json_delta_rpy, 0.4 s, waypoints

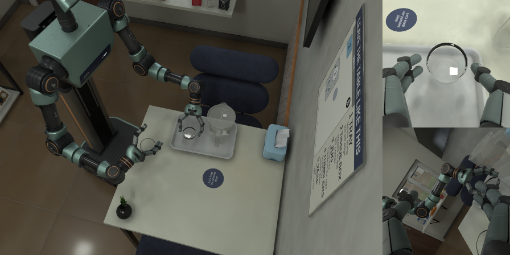R 486 -132 261, 19 98 7, 60 -6 -80, 98, tips 0 -58 145, 12 57 147, -12 57 147. L 580 59 90, 19 -67 -72, -96 -27 0, 84, tips 0 52 145, 12 -50 147, -12 -50 147. Base. Camera 1014 -689 1580, -25 44 -86, 88 47 -1

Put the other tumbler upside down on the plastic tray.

{"right": {"position": {"x": -32.5, "y": 15.4, "z": -58.6}, "rotation": {"roll": -31.0, "pitch": -16.4, "yaw": 6.8}, "grip": 0.79, "thumb": {"thumb_x": 0.0, "thumb_y": -0.1, "thumb_z": -0.1}, "index": {"index_x": 0.0, "index_y": 0.5, "index_z": -0.1}, "middle": {"middle_x": 0.0, "middle_y": 0.5, "middle_z": -0.1}}, "left": {"position": {"x": -5.2, "y": 17.9, "z": 43.5}, "rotation": {"roll": -0.1, "pitch": 0.1, "yaw": -0.1}, "thumb": {"thumb_x": 0.0, "thumb_y": -0.4, "thumb_z": 0.0}, "index": {"index_x": 0.0, "index_y": -0.6, "index_z": -0.1}, "middle": {"middle_x": 0.0, "middle_y": -0.8, "middle_z": -0.1}}, "base": {"forward": 0.0, "left": -0.1, "turn_left": 0.0}}
